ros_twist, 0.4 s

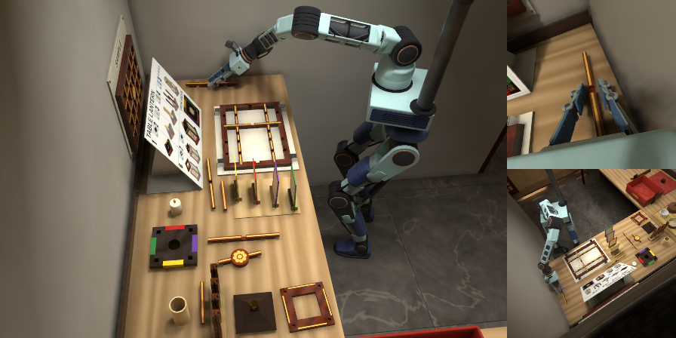R 749 -24 25, 73 22 -65, 28 -96 -1, 30. Base. Camera 203 1422 1173, 16 -65 -74, -97 -24 0

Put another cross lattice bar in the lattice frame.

twist: {linear: {x: -0.002, y: 0.000, z: -0.003}, angular: {x: 0.00, y: 0.00, z: 0.02}}
gripper: {position: 0.000}
cmd_vel: {linear: {x: 0.000, y: 0.000}, angular: {z: 0.000}}
